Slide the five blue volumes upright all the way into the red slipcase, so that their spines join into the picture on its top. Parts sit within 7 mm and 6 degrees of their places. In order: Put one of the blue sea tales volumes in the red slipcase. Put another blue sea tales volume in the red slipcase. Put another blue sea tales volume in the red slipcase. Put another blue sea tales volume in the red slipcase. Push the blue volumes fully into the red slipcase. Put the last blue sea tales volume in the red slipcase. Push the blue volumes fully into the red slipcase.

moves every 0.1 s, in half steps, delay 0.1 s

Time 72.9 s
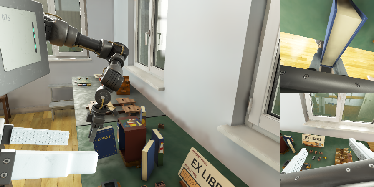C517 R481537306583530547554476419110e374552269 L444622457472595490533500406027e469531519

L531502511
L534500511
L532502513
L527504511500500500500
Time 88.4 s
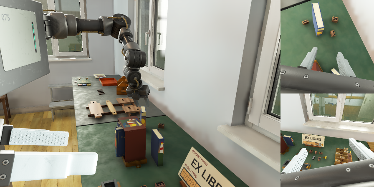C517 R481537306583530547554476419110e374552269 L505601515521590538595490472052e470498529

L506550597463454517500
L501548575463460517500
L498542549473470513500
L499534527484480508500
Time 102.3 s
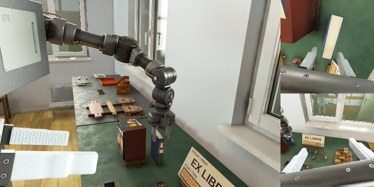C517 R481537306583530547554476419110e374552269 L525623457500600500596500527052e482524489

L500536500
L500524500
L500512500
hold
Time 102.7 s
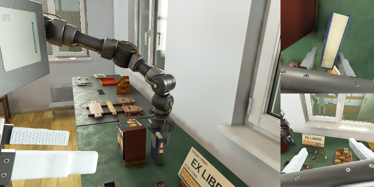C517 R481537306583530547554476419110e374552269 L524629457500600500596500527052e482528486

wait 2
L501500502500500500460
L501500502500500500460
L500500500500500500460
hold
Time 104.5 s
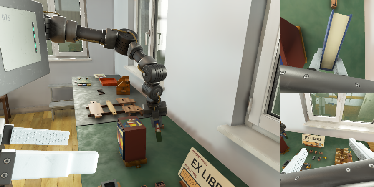C517 R481537306583530547554476419110e374552269 L521613487521592534598482490027e481512506

L426472591525536502500e477468570
L408480575517534508500e472472571
L394490553510532512500e469484570
L383500533504532517500e467494560
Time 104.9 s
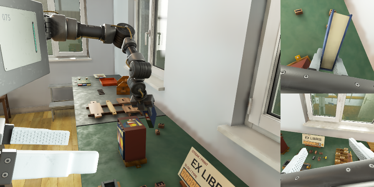C517 R481537306583530547554476419110e374552269 L506608504528586542592487464027e475506520

L378510515500532519500e471504550
L374518501497530521500e475512535
L375522488497530521500e484524523
L379524476495532522500e489532509
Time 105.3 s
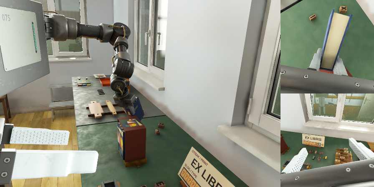C517 R481537306583530547554476419110e374552269 L481610507526590535583498445027e470508529

L382528465495534522500e498542494
L389528451493536522500e504548481
L394530433490538521500e514554462
L406528418486540519500e515558450
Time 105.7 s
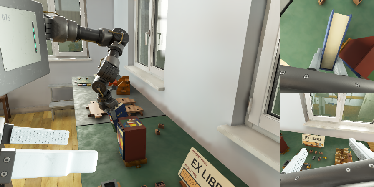C517 R481537306583530547554476419110e374552269 L459616499519595525567506426027e470518526

L423526407484542515500e514558445
L441524398483544514500e511558447
L465518413485538510500e504542462
L489512443490528507500e499520484
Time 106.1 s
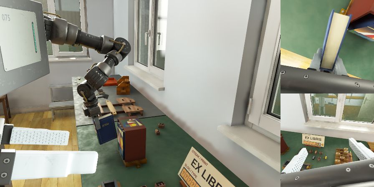C517 R481537306583530547554476419110e374552269 L445621483514598511545504411027e472527518

L504504476496516501500
L506500494
hold
hold
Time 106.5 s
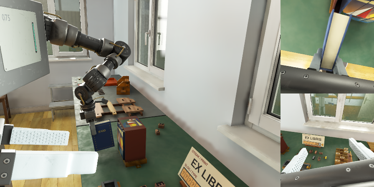C517 R481537306583530547554476419110e374552269 L444623475513599505533500405027e472530517

hold
L509500503
L519502507501498497500
L522502507
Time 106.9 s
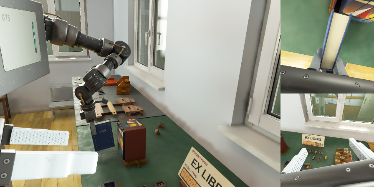C517 R481537306583530547554476419110e374552269 L445623475513599505533500406027e471529518

L518500505
L516498495
L515498483
L515498486
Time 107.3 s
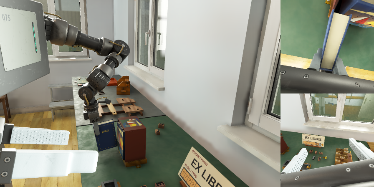C517 R481537307583530547554476419110e374552269 L448623476513599505534500406027e470528520

L518498495
L520502506
L519506507497502499500
L512504504
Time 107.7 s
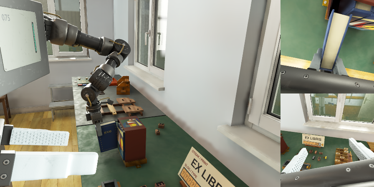C517 R481537306583530547554476419110e374552269 L452624475513599505534501406027e470527521

hold
hold
hold
hold
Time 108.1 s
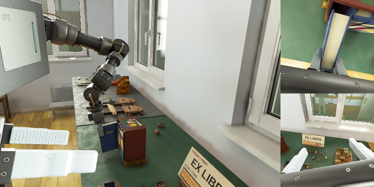C517 R481537306583530547554476419110e374552269 L453624475513599505534500406027e470527522

L509496503498500504500
L520494506497500507500
L531490511497500509500
L538488514496502512500
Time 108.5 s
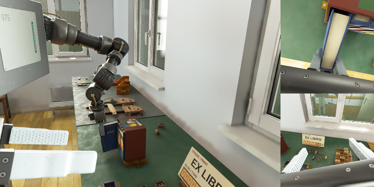C517 R481537306583530547554476419110e374552269 L455623476510599504534500406027e468524525

L544488517496502512500
L550490518495500510500
L547492517
L539494513499500503500
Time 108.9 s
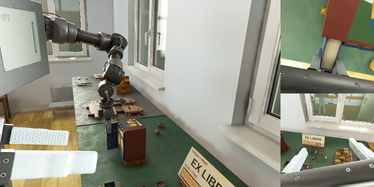C517 R481537306583530547554476419110e374552269 L464621479501600500534500406027e466519531

L527496509
L518498505
L509498503
hold
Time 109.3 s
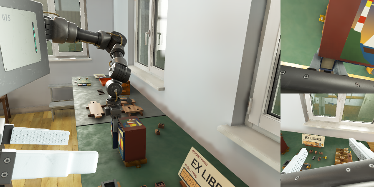C517 R481537306583530547554476419110e374552269 L469621481500600500534500406027e465518532

hold
hold
L503498501500500500511
hold
hold
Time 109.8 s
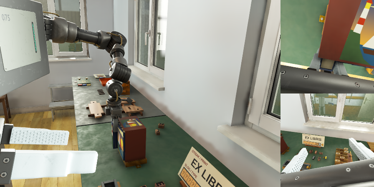C517 R481537306583530547554476419110e374552269 L469621481500600500533500406035e465518532

hold
L494502499503500493500
L482506495506500484500e507510486
L468512492510500475500e513524472
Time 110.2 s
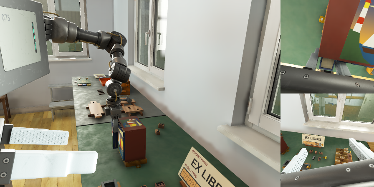C517 R481537306583530547554476419110e374552269 L469621481503600501533500406038e465518532

L464512488513500468500
L472514483513500465500
L487512473514500462500
L502512470512500464500e555548342
